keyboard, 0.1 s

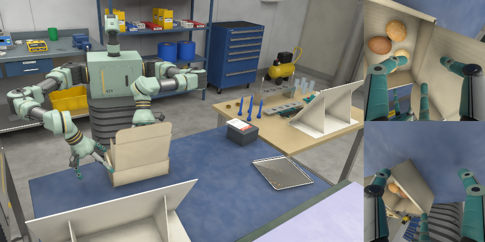R -302 695 897, 40 90 19, -77 21 61, 142, tips 0 -82 147, 71 40 146, -72 41 146. L -121 624 934, 8 87 -49, 92 -25 -30, 78, tips 0 45 147, 42 -24 147, -42 -25 147. Base. Camera 764, 2 47 88, 100 -4 0

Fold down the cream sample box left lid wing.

R> x9 middle 1 0 -1
